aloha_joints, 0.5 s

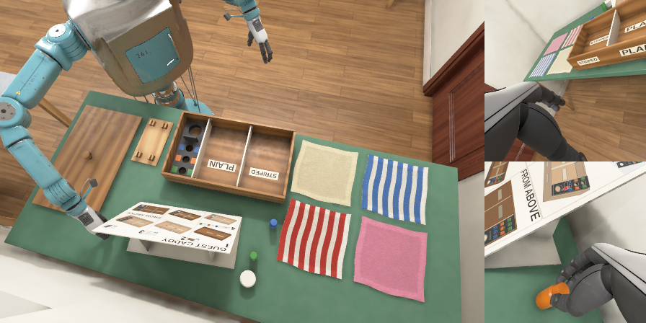R joints 99 66 -120 70 94 -27 11, 569 -526 65, -1 0 -100, 100 -9 -1, 15, tips 16 31 124, 22 61 125, 4 62 125. L joints -3 51 29 144 55 -96 27, 364 363 180, 0 0 -100, -100 0 0, 96, tips 15 12 123, 21 -106 124, 4 -106 125. Torso joints 293. Base. Camera 1021 -186 1063, -32 20 -93, 61 79 -4
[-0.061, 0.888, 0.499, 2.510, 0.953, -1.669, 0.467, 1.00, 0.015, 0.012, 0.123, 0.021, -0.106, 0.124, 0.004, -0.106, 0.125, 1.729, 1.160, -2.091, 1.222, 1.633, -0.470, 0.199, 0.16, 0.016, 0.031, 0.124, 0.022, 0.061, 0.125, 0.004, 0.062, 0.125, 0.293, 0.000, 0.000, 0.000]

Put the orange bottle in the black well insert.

[-0.061, 0.888, 0.499, 2.510, 0.953, -1.669, 0.467, 1.00, 0.015, 0.012, 0.123, 0.021, -0.106, 0.124, 0.004, -0.106, 0.125, 1.772, 1.197, -2.085, 1.269, 1.597, -0.512, 0.219, 0.00, 0.017, 0.051, 0.118, 0.020, 0.048, 0.121, 0.004, 0.053, 0.122, 0.293, 0.000, 0.000, 0.000]
